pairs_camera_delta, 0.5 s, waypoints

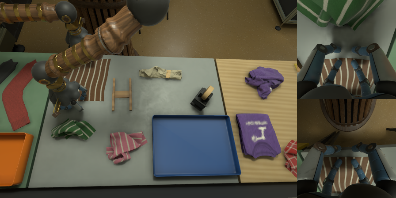R -359 -260 922, -6 36 93, 67 71 -23, 53, tips 0 -37 179, 36 0 179, 0 36 178, -36 0 178. L -375 17 810, -6 38 92, -74 60 -30, 53, tips 0 36 179, 36 0 179, 0 -36 179, -36 0 178. Base. Camera 800, 7 -37 -93

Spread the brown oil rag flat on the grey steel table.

R: position x=+0 y=+2 z=+1 rotation rx=+0.0 ry=+0.1 rz=-0.1 grip=-9 thumb thumb_x=+0 thumb_y=+5 thumb_z=+0 index index_x=-4 index_y=+0 index_z=+1 middle middle_x=+0 middle_y=-4 middle_z=+1 ring ring_x=+4 ring_y=+0 ring_z=+1 | L: position x=+0 y=+0 z=+2 rotation rx=-0.1 ry=+0.0 rz=+0.0 grip=-8 thumb thumb_x=+0 thumb_y=-4 thumb_z=+0 index index_x=-4 index_y=+0 index_z=+0 middle middle_x=-1 middle_y=+4 middle_z=+0 ring ring_x=+4 ring_y=+0 ring_z=+0 | base forward=+0 left=-1 turn_left=+0.0
